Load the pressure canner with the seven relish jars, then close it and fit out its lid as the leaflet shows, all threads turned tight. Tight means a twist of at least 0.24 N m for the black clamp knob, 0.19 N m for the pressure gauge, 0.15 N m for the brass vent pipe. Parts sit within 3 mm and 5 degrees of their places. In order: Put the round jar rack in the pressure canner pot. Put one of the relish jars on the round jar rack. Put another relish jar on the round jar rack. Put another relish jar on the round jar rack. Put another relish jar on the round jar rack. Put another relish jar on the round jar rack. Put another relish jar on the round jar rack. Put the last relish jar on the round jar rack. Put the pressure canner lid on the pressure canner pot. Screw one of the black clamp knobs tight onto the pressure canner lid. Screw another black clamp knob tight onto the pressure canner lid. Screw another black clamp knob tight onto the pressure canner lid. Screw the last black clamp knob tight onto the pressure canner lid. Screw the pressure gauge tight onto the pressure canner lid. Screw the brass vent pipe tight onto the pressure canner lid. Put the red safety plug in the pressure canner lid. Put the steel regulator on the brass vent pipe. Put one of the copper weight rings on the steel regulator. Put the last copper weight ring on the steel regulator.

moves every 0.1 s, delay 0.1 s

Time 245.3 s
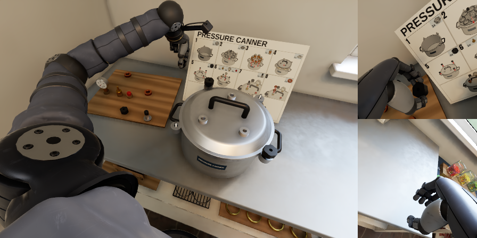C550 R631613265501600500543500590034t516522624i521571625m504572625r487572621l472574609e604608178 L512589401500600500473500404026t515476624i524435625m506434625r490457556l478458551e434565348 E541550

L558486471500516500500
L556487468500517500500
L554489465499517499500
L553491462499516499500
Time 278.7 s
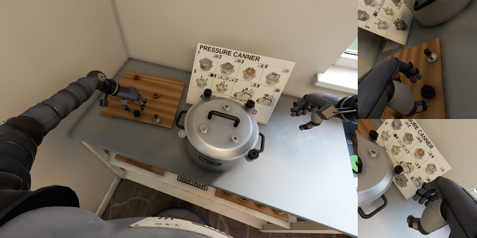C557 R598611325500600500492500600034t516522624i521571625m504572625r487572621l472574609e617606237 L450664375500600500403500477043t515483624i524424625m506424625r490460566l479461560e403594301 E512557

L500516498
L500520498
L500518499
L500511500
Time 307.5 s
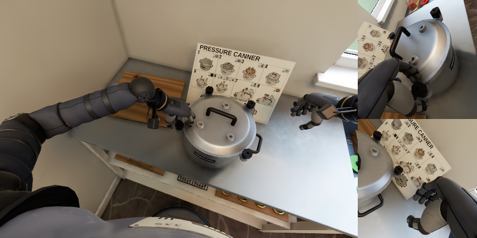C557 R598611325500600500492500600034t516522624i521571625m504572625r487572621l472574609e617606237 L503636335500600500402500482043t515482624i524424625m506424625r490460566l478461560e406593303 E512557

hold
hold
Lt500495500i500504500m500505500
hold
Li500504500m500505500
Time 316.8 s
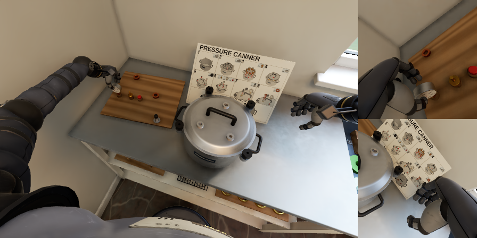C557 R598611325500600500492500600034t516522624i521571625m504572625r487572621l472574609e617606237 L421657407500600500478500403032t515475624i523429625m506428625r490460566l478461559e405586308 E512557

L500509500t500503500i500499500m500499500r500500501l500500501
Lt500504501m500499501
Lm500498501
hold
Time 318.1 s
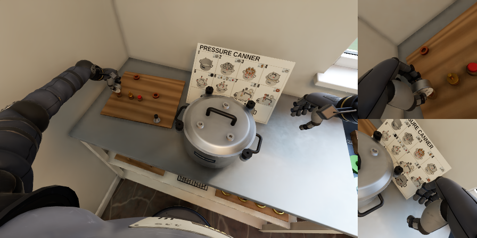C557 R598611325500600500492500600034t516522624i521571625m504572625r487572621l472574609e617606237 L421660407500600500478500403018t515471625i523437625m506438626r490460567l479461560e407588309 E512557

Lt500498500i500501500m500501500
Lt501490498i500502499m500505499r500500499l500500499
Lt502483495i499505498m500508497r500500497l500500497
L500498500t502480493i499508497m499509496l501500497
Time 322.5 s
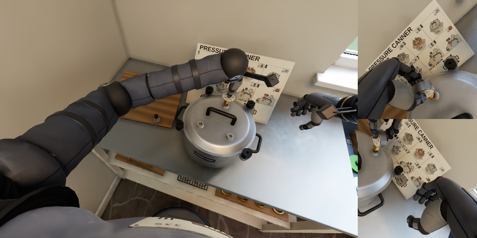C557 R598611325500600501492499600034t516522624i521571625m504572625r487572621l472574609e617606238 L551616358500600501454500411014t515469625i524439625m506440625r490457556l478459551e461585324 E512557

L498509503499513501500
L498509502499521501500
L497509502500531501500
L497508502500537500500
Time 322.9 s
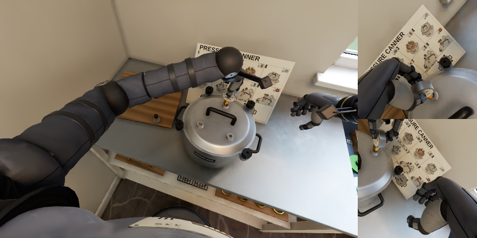C557 R598611325500600500492500600034t516522624i521571625m504572625r487572621l472574609e617606237 L551616358500600500439500421014t515469625i524439625m506440625r490457556l478459551e458584324 E512557

L497508503499533500500e487493504
L498508503499525500500
L499508502500514500500
hold
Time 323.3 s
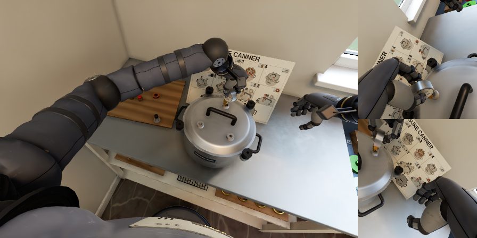C557 R598611325500600500492500600034t516522624i521571625m504572625r487572621l472574609e618606237 L551617358500600501410500456014t515469625i524439625m506440625r490457556l478459551e453581326 E512557

L499508501499501501500
hold
hold
L499500501
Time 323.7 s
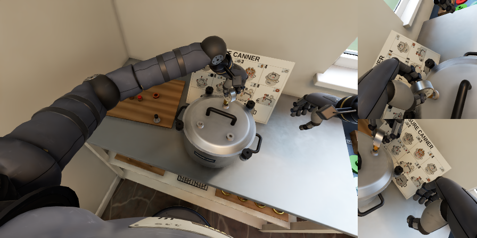C557 R598611325500600500492500600034t516522624i521571625m504572625r487572621l472574609e617606237 L551617359500600501408501461014t515469625i524439625m506440625r490457556l478459551e453581326 E512557

L499492501
L500486501
L500483500t502481494
L500488499
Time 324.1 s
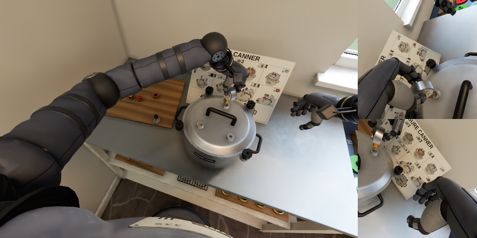C557 R598611325500600500492500600034t516522624i521571625m504572625r487572621l472574609e617606236 L550613358499600500408500460015t515469625i524439625m506440625r490457556l478459551e453579326 E512557

L500494499
hold
hold
hold
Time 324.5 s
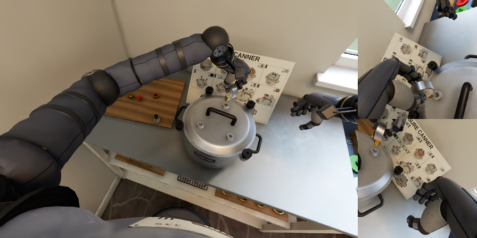C557 R598611325500600500492500600034t516522624i521571625m504572625r487572621l472574609e617606237 L550611358500600500408500461015t515469625i524439625m506440625r490457556l478459551e453578327 E512557

hold
L499492499
L499486499500498500500
L500489500500492500500
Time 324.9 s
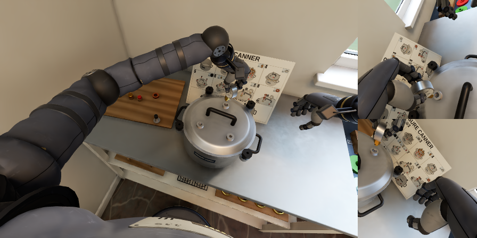C557 R598611325500600500492500600034t516522624i521571625m504572625r487572621l472574609e617606237 L550610358499600500408500461015t515469625i524439625m506440625r490457556l478459551e453578326 E512557

L500498500500485499500
L500502498501479499500
L500503498501475499500
L501503498501474499500
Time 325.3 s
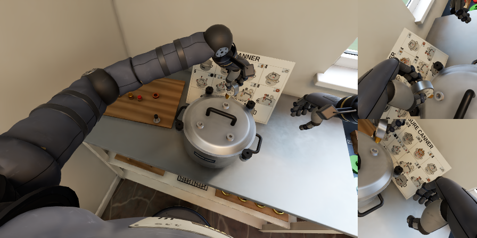C557 R598611325500600500492500600034t516522624i521571625m504572625r487572621l472574609e617606236 L550608358500600501420501439015t515469625i524439625m506440625r490457556l478459551e454579326 E512557

L500504498501475500500
L500503499501478500500e511500499
L501502499500482500500
L500503500500488500500
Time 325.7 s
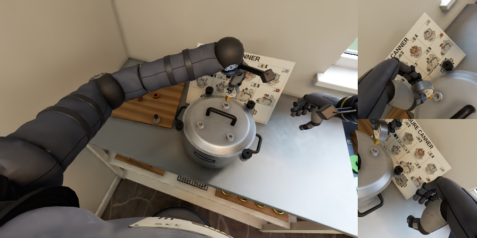C557 R598611325500600500492500600034t516522624i521571625m504572625r487572621l472574609e617606237 L550609358501600502446502416015t515469625i524439625m506440625r490457556l478459551e458580325 E512557

L500504499500493500500
L499503500501496500500
hold
L500500500500500500500
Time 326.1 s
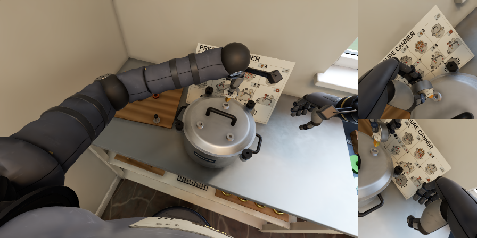C557 R598611325500600500492500600034t516522624i521571625m504572625r487572621l472574609e617606237 L550611358501600503455503411015t515469625i524439625m506440625r490457556l478459551e460581325 E512557

L500500499
hold
hold
L499506500
L499511500
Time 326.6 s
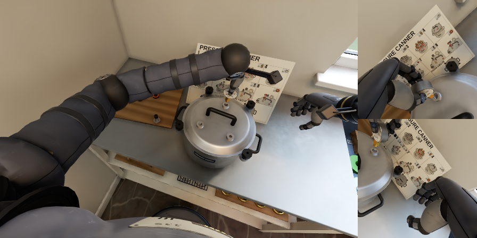C557 R598611325500600500492500600034t516522624i521571625m504572625r487572621l472574609e617606237 L550611357501600503454503411015t515469625i524439625m506440625r490457556l478459551e460581325 E512557

L499513500
L500512500
L500510500
L500508500499501499500
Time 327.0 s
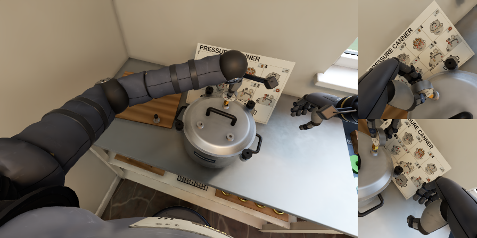C557 R598611325500600500492500600034t516522624i521571625m504572625r487572621l472574609e617606237 L550616357501600503454503411015t515469625i524439625m506440625r490457556l478459551e459583324 E512557

L499506500499503500500
L498506501500506500500
L498506501500513500500
L498506501499521501500
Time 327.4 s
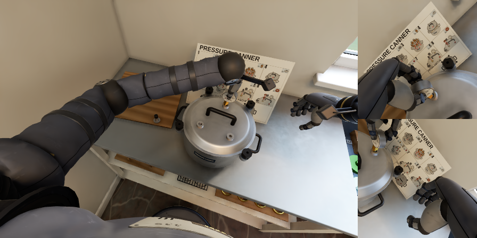C557 R598611325500600500492500600034t516522624i521571625m504572625r487572621l472574609e617606237 L551617358502600503448504415014t516469625i524439625m506440625r490457556l478459551e457584324 E512557

L498506501499531501500i498510497m500508497
L498506501499538501500
L498505502500534500500
L498505502500525500500
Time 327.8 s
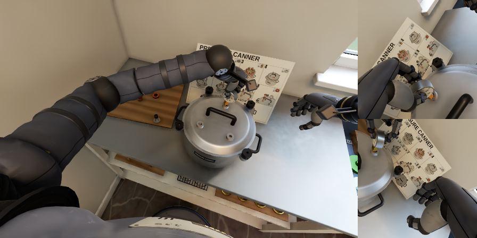C557 R598611325500600500492500600034t516522624i521571625m504572625r487572621l472574609e617606237 L551617357502600502419502441014t516469624i524438625m506440625r490457556l478459551e452582325 E512557

L499505501500514500500
L499505501
hold
hold
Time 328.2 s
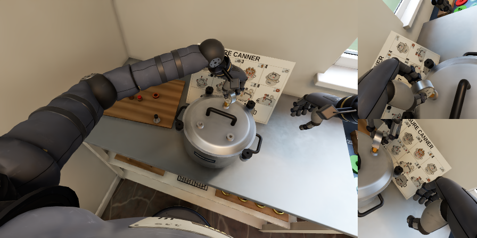C557 R598611325500600500492500600034t516522624i521571625m504572625r487572621l472574609e617606237 L550618357502600501408503461015t517469625i523439625m506440625r490457556l478459551e451581325 E512557

Lt500486496i499507498m500506498
L500501500t500495499i500502499m500502499
L501501500t500501500i500499500m500499500
L501501500499500501500t500502500i500498500m500498500e502496502
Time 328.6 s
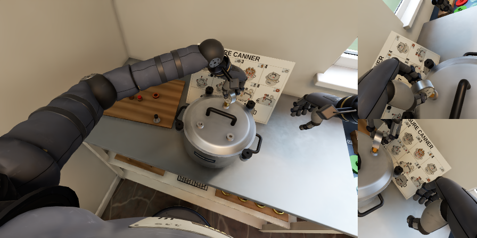C557 R598611325500600500492500600034t516522624i521571625m504572625r487572621l472574609e617606237 L550618358502600501408503461017t517471625i524438625m507439625r490457556l478459551e451581325 E512557

L502500500t500503500i500497500m500497500
L503499500t500504500i500496500m500496500
L503498500t499511499i500489500m500488500r500502503l500500503
L503497500500500501500t499517499i500485500m500483500r500503504l500501503
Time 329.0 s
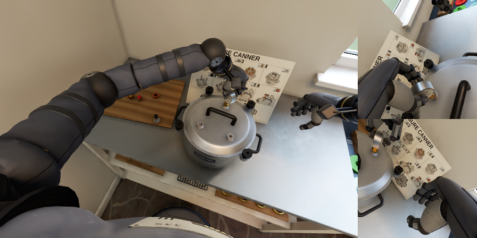C557 R598611325500600500492500600034t516522624i521571625m504572625r487572621l472574609e617606237 L551618357501600500408501461025t516475625i524434625m507435625r490457556l478459551e452580326 E512557

L503497500t499512499r500501505l501502506
L502498501500500501500t500505500i500493500r500501503
L499500508500498501500l500500503
L498500515500495500500t500499500r500500502l500500502
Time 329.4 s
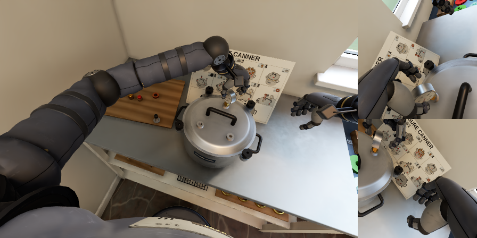C557 R598611325500600500492500600034t516522624i521571625m504572625r487572621l472574609e617606237 L552617359500600500408500460053t515488624i524420625m507420625r490460562l479461557e454578326 E512557

L501500518500494500500r500500502l500500502
L505500518500494500500r500500502
L510500515500494500500r500500502
L514500511500494500500t499497500r500500502
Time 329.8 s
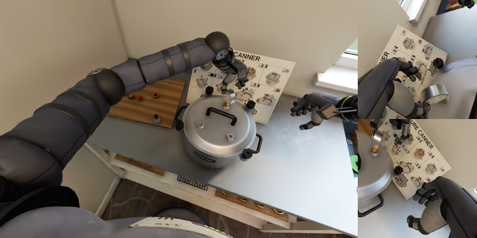C557 R598611325500600500492500600034t516522624i521571625m504572625r487572621l472574609e617606237 L553617365500600500412500453055t516490624i524420625m507420625r490460564l478461559e457578326 E512557

L517500506500494500500r500500502
L517500501501494500500t500495500
L516500494501494500500t501494500
L514500489500494499500
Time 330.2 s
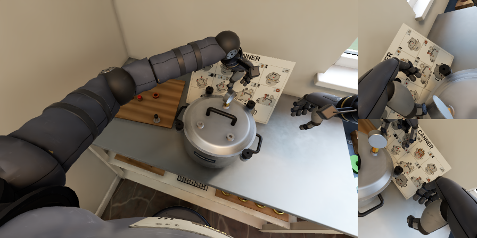C557 R598611325500600500492500600034t516522624i521571625m504572625r487572621l472574609e617606237 L559617367499600500416500446054t513489624i524420625m507420625r490460566l478461559e464576326 E512557

L509500485500494499500t503496501
L504500482500494500500t505498501
L498501481500494500500
L492501483500494500500t505503500
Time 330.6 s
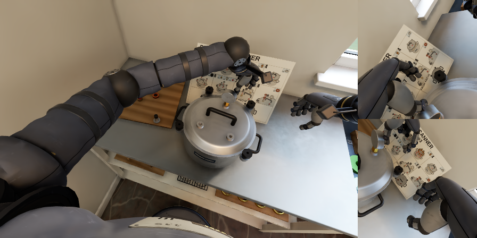C557 R598611325500600500492500600034t516522624i521571625m504572625r487572621l472574609e617606237 L562617361500600500422500438046t515481625i524420625m507420625r490460566l478461559e465578325 E512557

L486501487500494500500t503505500e485504501
L482501492500494500500t501506500e484502502
L481501497500494500500t499507500
L480501502500494500500t498507500
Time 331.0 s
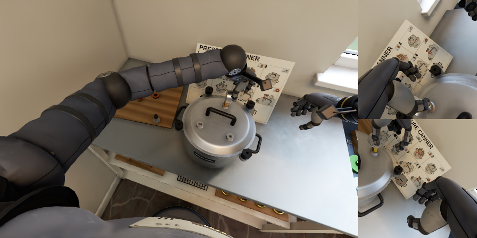C557 R598611325500600500492500600034t516522624i521571625m504572625r487572621l472574609e617606237 L556617357500600501428501431049t519484624i524420625m507420625r490460566l478461559e459580325 E512557

L482500508500494500500t497506500
L485499512500494501500t496504500
L489499516499494501500t495502500
L493500519500495500500t495500500
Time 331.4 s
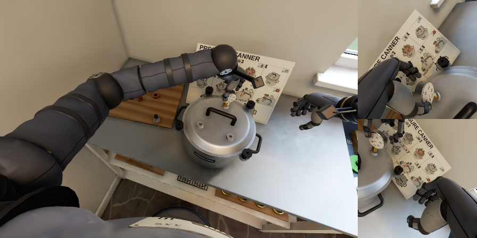C557 R598611325500600500492500600034t516522624i521571625m504572625r487572621l472574609e617606237 L550617360500600500433500425055t518490625i524420625m507420625r490460566l478461559e455580326 E512557

L499500519500495500500t495498500
L505500518500494500500
L511499514500494500500t497496500
L514500511501494500500t499494499
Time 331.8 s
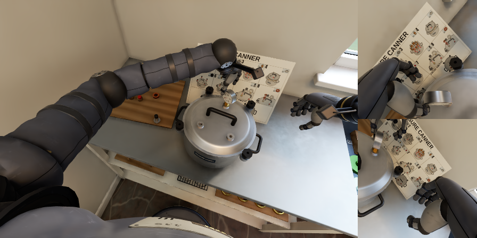C557 R598611325500600500492500600034t516522624i521571625m504572625r487572621l472574609e617606237 L551617369500600500441500419057t512492625i524420625m507420625r490460566l478461559e460578326 E512557

L516500505501494500500t501493499
L517500500500494500500
L516499494500494500500t504495500
L513500489500494500500
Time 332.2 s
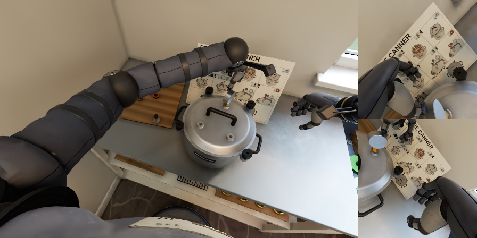C557 R598611325500600500492500600034t516522624i521571625m504572625r487572621l472574609e617606236 L557617369500600500448500415050t511485623i524420625m507420625r490460566l478461559e468577324 E512557

L509500485500494500500t505499501
L504501482500494500500t505502501
L498501481500494500500t505504501e497502500
L492501482500494500500t503506501
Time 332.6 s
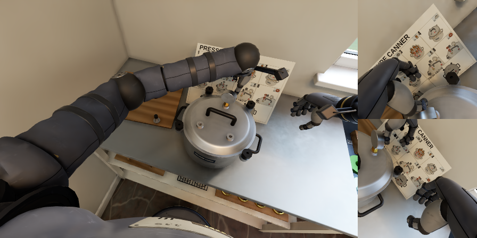C557 R598611325500600500492500600034t516522624i521571625m504572625r487572621l472574609e617606237 L559617363500600500456500410047t516481624i524420625m507420625r490460566l478461559e469578324 E512557

L486501486500494500500t501507501
L482501490500494500500
L480501496500494500500t498506500
L480500502500494500500t497505499
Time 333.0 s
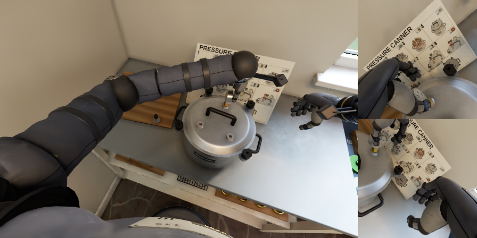C557 R598611325500600500492500600034t516522624i521571625m504572625r487572621l472574609e617606237 L554617359500600500463500407051t519486625i524420625m507420625r490460566l478461559e466580324 E512557

L482500507500494500500t496503499
L484500511500494500500t495502499
L488500515500494500500t495500500
L492500518500495500500t495498500
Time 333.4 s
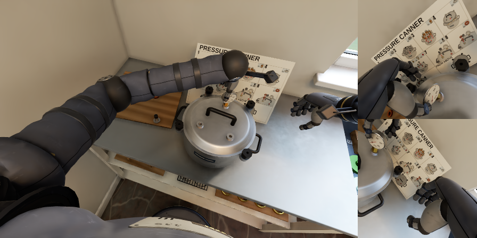C557 R598611325500600500492500600034t516522624i521571625m504572625r487572621l472574609e617606237 L547618362500600500472500404056t517491624i524420625m507420625r490460566l478461559e461581324 E512557

L499499518500495501500t496496500
L504500517500494501500t498494500
L510500514500494500500t500493500
L513499511500494499500t501493500
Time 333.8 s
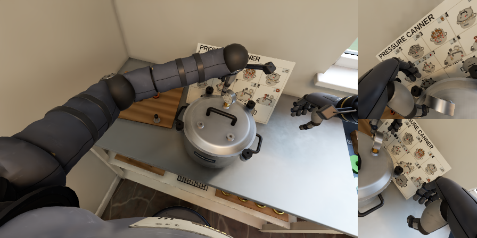C557 R598611325500600500492500600034t516522624i521571625m504572625r487572621l472574609e617606237 L548618370500600500481500402056t511490624i524420625m507420625r490460566l478461559e465579324 E512557

L516499505500494500500t503493500
L517500499500494500500e520488499
L516500493501494500500t505497500e515486500
L513500489501494500500t505500500e513486501
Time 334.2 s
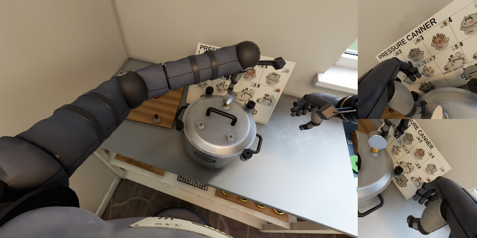C557 R598611325500600500492500600034t516522624i521571625m504572625r487572621l472574609e617606236 L554617371500600500489500401047t512482624i524420625m507420625r490460566l478461559e473575324 E512557

L509501484500494500500t506502501e509489501
L505501481500494500500t504505501e505489502
L498501481500494500500t503506501e499491503
L492500483500494500500t500507500e494492504
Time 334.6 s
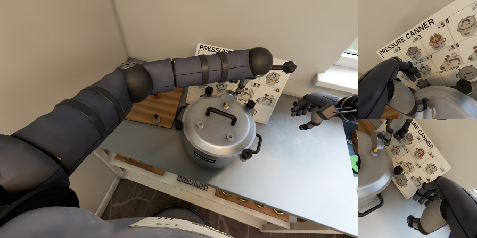C557 R598611325500600500492500600034t516522624i521571625m504572625r487572621l472574609e617606237 L556618364500600501498501400047t519482624i524420625m507420625r490460566l478461559e475570325 E512557

L486500486500494500500t498507500e490491506
L482500489500494500500t497507500e488494506
L480500495499494500500t496505500
L480500500499494500500t496503500
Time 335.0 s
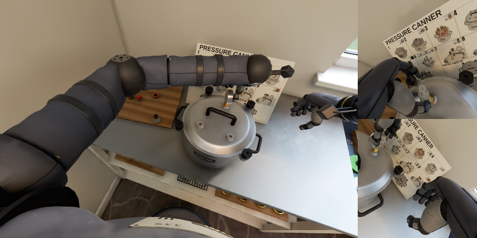C557 R598611325500600500492500600034t516522624i521571625m504572625r487572621l472574609e617606237 L550617360501600501507501400054t518489625i524420625m507420625r490460566l478461559e470568327 E512557

L481500505500494501500t496501500
L486500507500495501500t495499500
L503500498500497500500t496497500
L518499487t496496500
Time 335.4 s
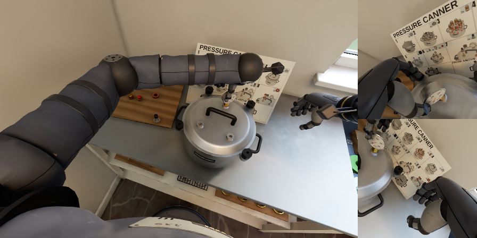C557 R598611325500600500492500600034t516522624i521571625m504572625r487572621l472574609e617606237 L545618361500600500515500401056t514490625i524420625m507420625r490460566l478461559e468569327 E512557

L518499487t499496500
L508499494t501498500
Lt502499500
hold
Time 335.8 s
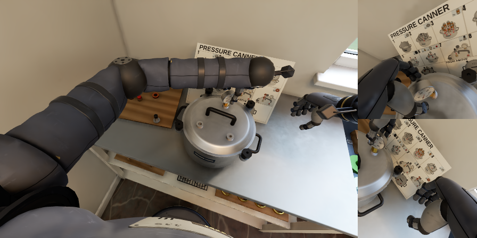C557 R598611325500600500492500600034t516522624i521571625m504572625r487572621l472574609e617606237 L550617357500600501515501401052t513487625i524420625m507420625r490460566l478461559e472569326 E512557

hold
L500500500
Lt501495500i500505500m500505500
hold
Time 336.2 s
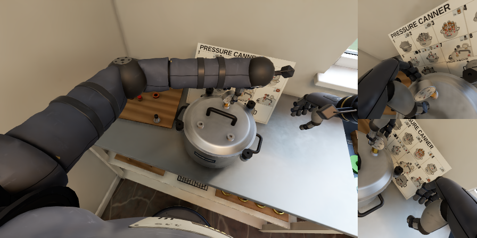C557 R598611325500600500492500600034t516522624i521571625m504572625r487572621l472574609e617606237 L550617357500600500515500401052t515487625i524420625m507420625r490460566l478461559e472569326 E512557

Lt500495500i500505500m500505500
Lt500496500i500505500m500505500
Lt500496500i500505500m500505500
Lt500496500i500505500m500505500
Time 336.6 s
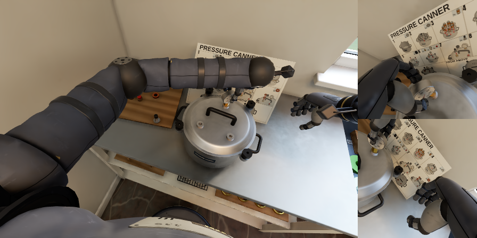C557 R598611325500600500492500600034t516522624i521571625m504572625r487572621l472574609e617606237 L550617357500600500515500401037t515480625i524428625m507428625r490460566l478461559e472569326 E512557

Lt500495500i500505500m500505500
Lt500495500i500505500m500505500
Lt500495500i500505500m500505500
Lt500495500i500505500m500505500
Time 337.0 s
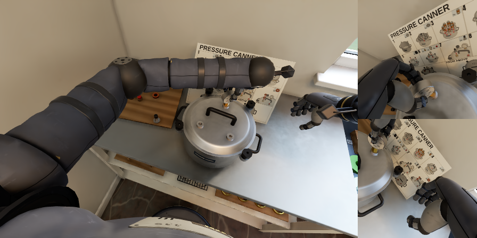C557 R598611325500600500492500600034t516522624i521571625m504572625r487572621l472574609e617606237 L550617357500600500515500401025t515474625i524434625m507434625r490460566l478461559e472569326 E512557

Lt500495500i500505500m500505500
Lt500495500i500506500m500505500
Lt500495500i500501500m500505500
Lt500498499i500502499m500501499
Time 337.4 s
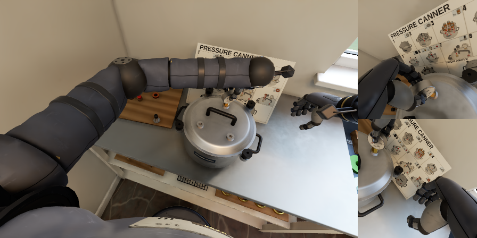C557 R598611325500600500492500600034t516522624i521571625m504572625r487572621l472574609e617606237 L550617357500600501515500401017t515471625i524437626m507439626r490460566l478461559e472569326 E512557

Lt501482494i498510496m499507496r500500499l501500499
Lt503467485i497518493m499515492r500500497l501500497
Lt505458477i496524490m498520489
Lt505459478r500500497
L500501500r500500497l500500498
